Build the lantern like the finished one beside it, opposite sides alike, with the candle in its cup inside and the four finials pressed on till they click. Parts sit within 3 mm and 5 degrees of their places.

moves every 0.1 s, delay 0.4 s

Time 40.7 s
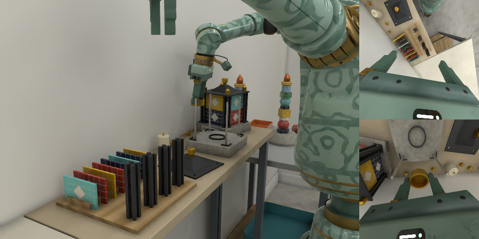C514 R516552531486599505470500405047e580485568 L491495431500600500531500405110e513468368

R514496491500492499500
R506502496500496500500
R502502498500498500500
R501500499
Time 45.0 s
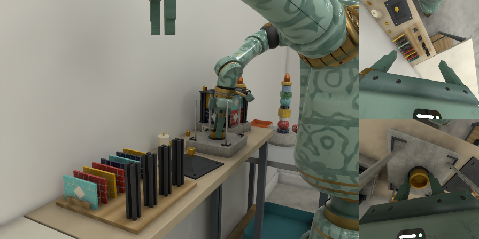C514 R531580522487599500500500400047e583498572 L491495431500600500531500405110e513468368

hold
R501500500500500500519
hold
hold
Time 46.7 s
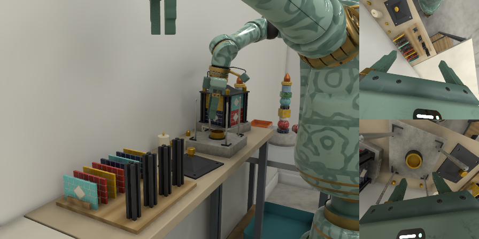C514 R523561519485599500499500400058e580488569 L491495431500600500531500405110e513468368

R454510485501502506500
R464517488501502505500
R476519493
R489516497
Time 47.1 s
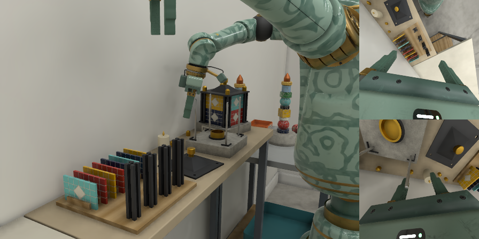C514 R502561512479598500496500400056e569491555 L490495431500600500531500405110e513468368

R497511500
hold
R500501500500500501500
hold
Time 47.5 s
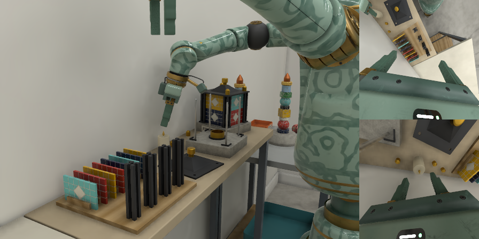C514 R486567507474597502493500400056e562498541 L490495431500600500531500405110e513468368

hold
hold
hold
hold
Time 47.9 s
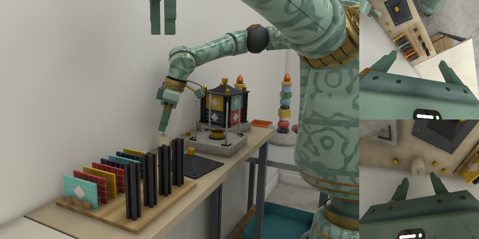C514 R485569507473596502494500400056e562500539 L491495431500600500531500405110e513468368

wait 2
R501507500
R500514500
R500520500
R500522500
R501521500
R501517500
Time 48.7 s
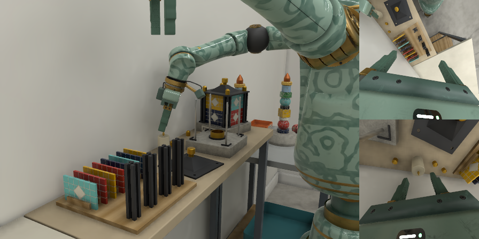C514 R485570507473596502493500400056e562500540 L491495431500600500531500405110e513468368

R500509500
R500503500
hold
hold
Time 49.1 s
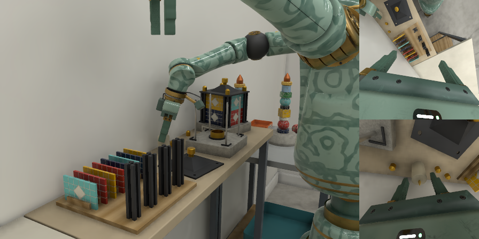C514 R485579507473596502493500400056e562506538 L491495431500600500531500405110e513468368

R500499500500500500460
R500499500500500500460
R501500500500500500460
hold
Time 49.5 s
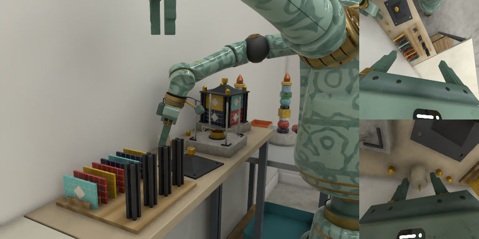C514 R485582507473596502493500400056e562508537 L491495431500600500531500405110e513468368

R501496500
R500488500
R500477500
R501466500
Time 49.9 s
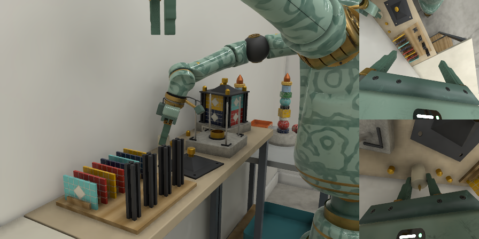C514 R485582507473596502494500400036e562508537 L491495431500600500531500405110e513468368

R501458500
R501455500
R501455500e502476505
R503456500
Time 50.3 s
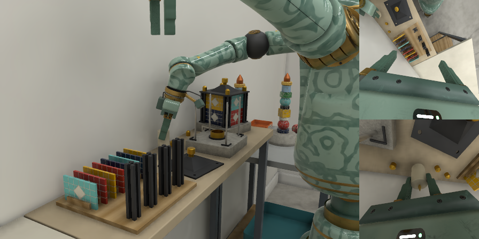C514 R485575507473596502493500400036e562505538 L490495431500600500531500405110e513468368

R508457502
R515459505
R524463508500499500500
R534468511500498500500
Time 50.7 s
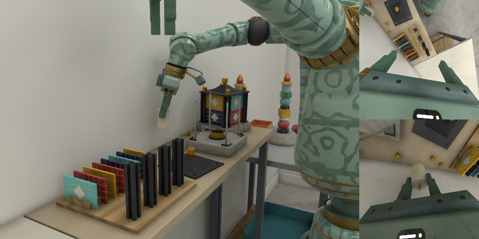C514 R486557507473596502493500400036e563494541 L491495431500600500531500405110e513468368

R543477514500498499500
R549486516500498499500
R552493517500498499500
R553497517500498499500
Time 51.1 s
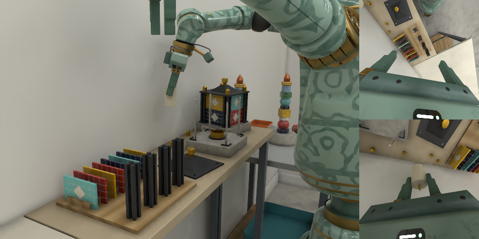C514 R493541509472596502494500400036e567482547 L490495431500600500531500405110e513468368

R550499517500498499500
R545500515500498499500e531501528
R534502511
R520506506
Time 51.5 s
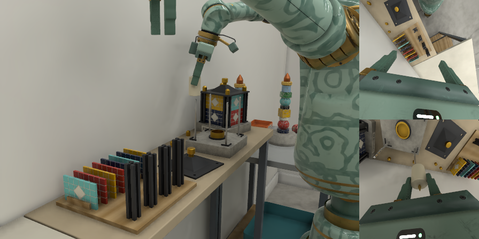C514 R513535516472596501497500400036e579475563 L491495431500600500531500405110e513468368

R508507502
hold
hold
hold
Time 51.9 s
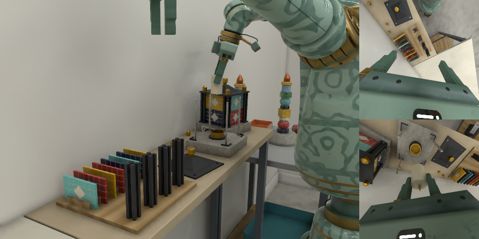C514 R529535522472596500500500400036e591474575 L491495431500600500531500405110e513468368

hold
hold
hold
hold
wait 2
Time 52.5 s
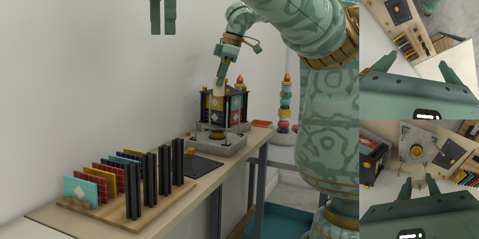C514 R530537522473596500499500400036e592475576 L491495431500600500531500405110e513468368

R500505500
R500513501
R501523501
R501532500
R500539500
R500543500
R501539500
R501532500
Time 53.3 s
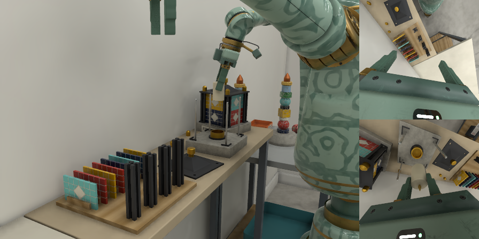C514 R530542522473596500499500400036e591478576 L491495431500600500531500405110e513468368

R501521500
R501512500
hold
R501501500
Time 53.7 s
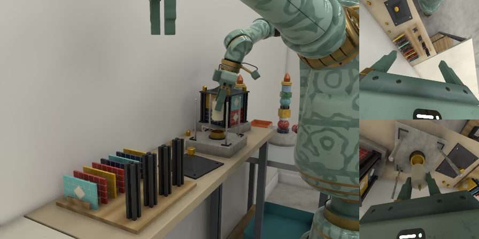C514 R530559522473596500499500400036e589487576 L490495431500600500531500405110e513468368

hold
hold
hold
hold
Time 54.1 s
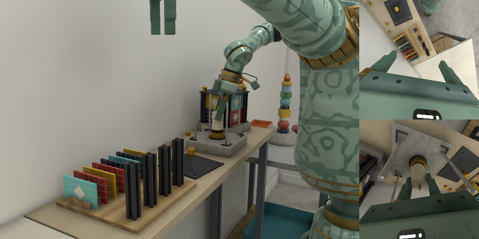C514 R530565522473596500499500400036e588491576 L491495431500600500531500405110e513468368

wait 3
R500501499
R500503499
R500504499
R500504500
R500505500
R500505500
R500505500
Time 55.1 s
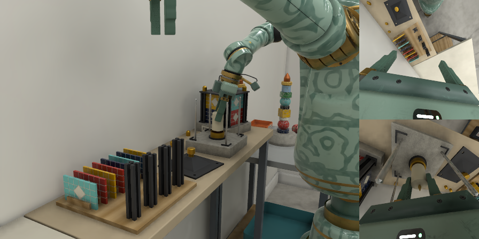C514 R530566522473596500499500400036e588492576 L491495431500600500531500405110e513468368

R500505500
R501505500
R501504500
R500504500
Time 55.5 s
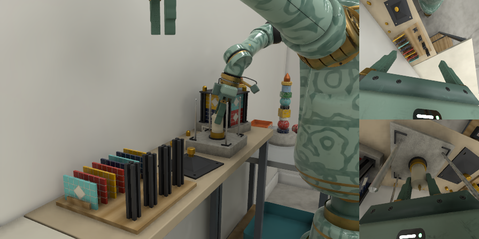C514 R530568522473596500499500400036e587493576 L491495431500600500531500405110e513468368

R500505500
R501504500
hold
hold
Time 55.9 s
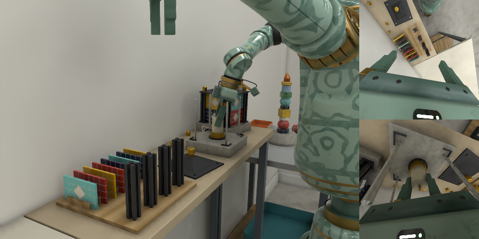C514 R530571522473596500499500400036e587494576 L491495431500600500531500405110e513468368

R501500500500500499500
R500500500500500499520
hold
hold
R501500499
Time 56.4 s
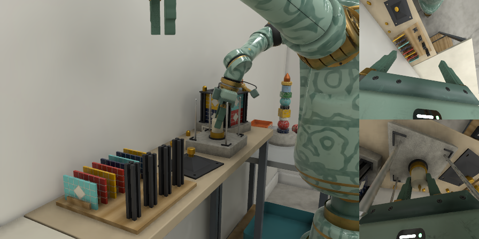C514 R530572522473596500499500400036e587495576 L491495431500600500531500405110e513468368

R501498499
R501492500
R500483500
R500471500
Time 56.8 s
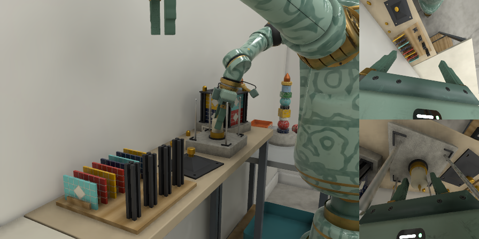C514 R530572522474596500499500400056e587495576 L491495431500600500531500405110e513468368

R500461500
R499456502
R496455505500501500496
R490461515500503500500
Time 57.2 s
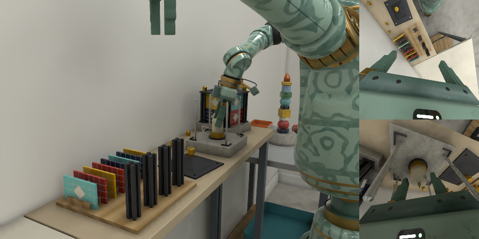C514 R530569522474596500499500400056e587493576 L491495431500600500531500405110e513468368

R483469525500504500500
R475483534500506500500
R470497541500507500500e500508502
R469512543500508500500e497516502
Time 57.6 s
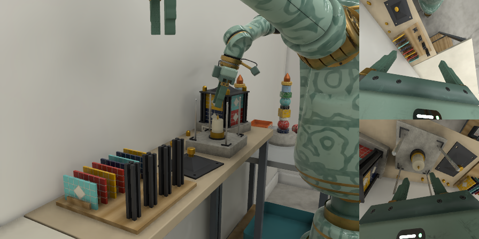C514 R529552523473596500499500400052e590482576 L491495431500600500531500405110e513468368

R470522542500507501500
R475533535501506501500
R480542528501505501500
R487550518
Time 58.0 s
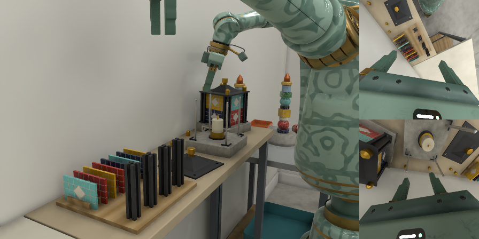C514 R520544536474596502491500400052e592480577 L491495431500600500531500405110e513468368

R493554509500502501500
R498551503
R500545500
R501532499
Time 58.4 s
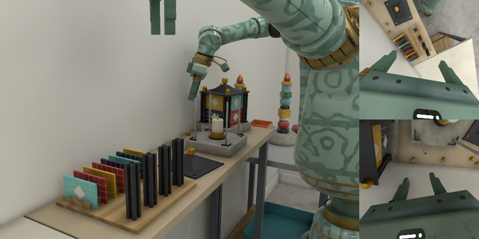C514 R509556551474596504482500402052e588489576 L491495431500600500531500405110e513468368

R501519499
hold
R501502500
hold
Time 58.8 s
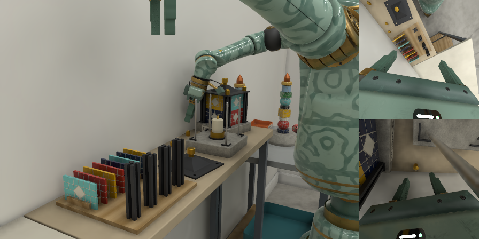C514 R507577553473596505480499402052e586501575 L491495431500600500531500405110e513468368

hold
hold
hold
hold
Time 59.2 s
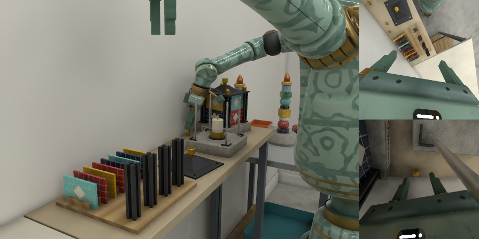C514 R507582553473596505481500402052e586504574 L491495431500600500531500405110e513468368

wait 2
R500504499
R500508499501500499500
R500513499
R500515499
R500514499
R501510500
R501505500
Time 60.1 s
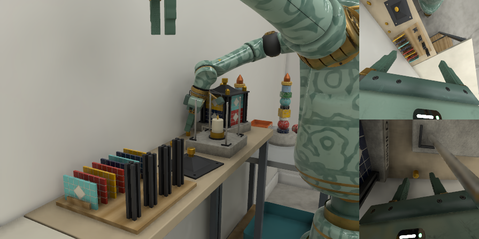C514 R507584553474596506480500402052e585505574 L491495431500600500531500405110e513468368

hold
hold
R500499500500500501460
R500499500500500500460
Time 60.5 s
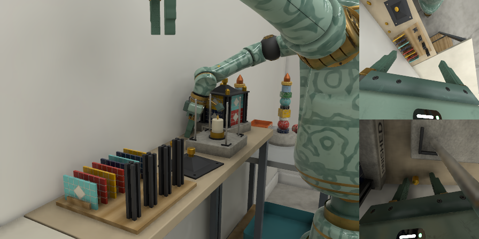C514 R507590553474596506481501402052e584508572 L491495431500600500531500405110e513468368

R500499500500500500460
hold
hold
R501500500500500500478
R501500500
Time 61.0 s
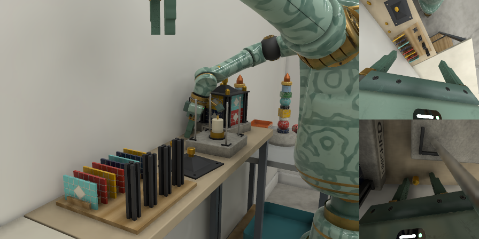C514 R507590553474596506480500402052e584509572 L491495431500600500531500405110e513468368

hold
R501498500
R501492500
R500483500
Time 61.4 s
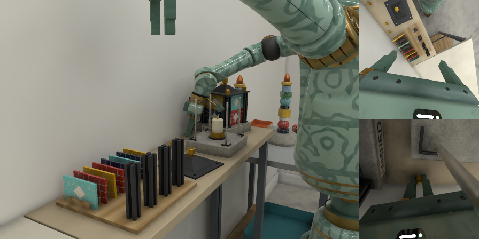C514 R507589553473596506481501402016e584509572 L491495431500600500531500405110e513468368

R500471499
R500461499
R500455499
R501454500
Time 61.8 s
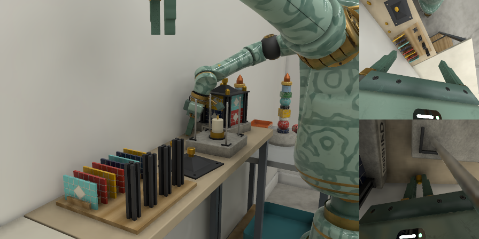C514 R507587553473596506480501402016e584508573 L491495431500600500531500405110e513468368

R503454500
R506455499
R513457497
R521460495500501500500
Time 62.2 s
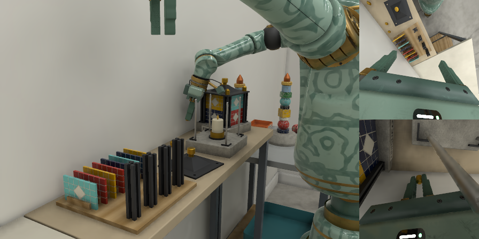C514 R507571553473596506480501402016e586499575 L491495431500600500531500405110e513468368

R533467492
R543474490499502499500e531485516
R550483489499502499500
R553492489500502499500
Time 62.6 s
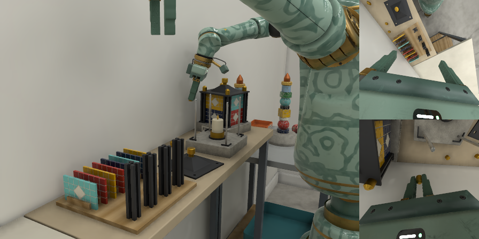C514 R510553552473596506480501402016e589487577 L490495431500600500531500405110e513468368

R555499488500502499500
R555505488499502499500
R551517489499502499500
R544529491
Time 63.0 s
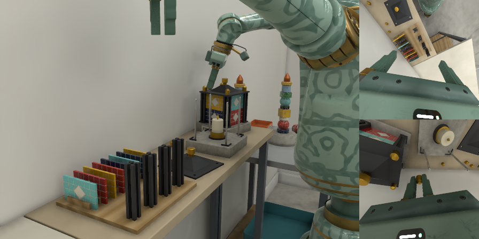C514 R528543548473596506478500402016e601480583 L491495431500600500531500405110e513468368

R532542493500501500500
R520550495500501500500
R510554497
R504554498
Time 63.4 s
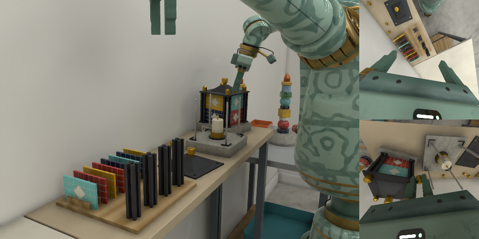C514 R550547544473596507475500403016e615480588 L491495431500600500531500405110e513468368

R501550499
R500543500
R501529500
R501517500
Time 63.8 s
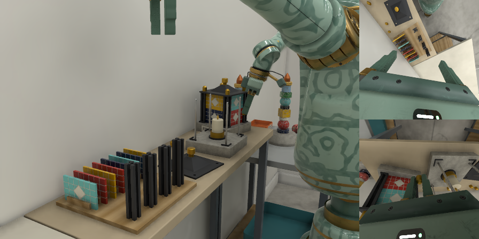C514 R557568542474596507474500403016e617491591 L491495431500600500531500405110e513468368

R500507500
R500502500
hold
hold
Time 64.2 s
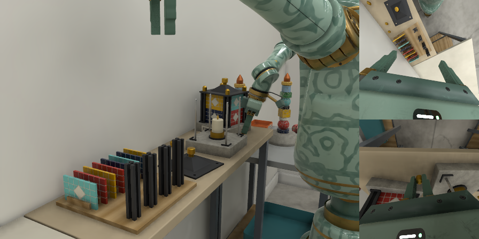C514 R558584542474596507474500403016e614502590 L491495431500600500531500405110e513468368

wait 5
R500501500
R500503500
R500504500
R501504500
R501505500
R500505500
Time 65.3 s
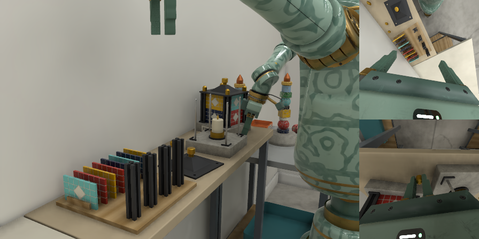C514 R557585542474596507474500403016e614503590 L491495431500600500531500405110e513468368

R500505500
R500504499
R501504499
R501505500
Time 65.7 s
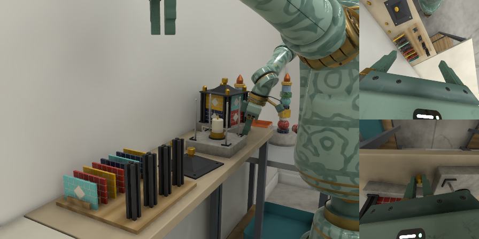C514 R558587542474596507474500403016e613504589 L491495431500600500531500405110e513468368

R500500500
hold
hold
hold
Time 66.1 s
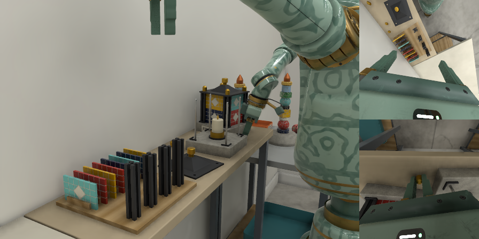C514 R557589542474596507474500403016e613505589 L491495431500600500531500405110e513468368

hold
hold
R501499500500500500519
hold
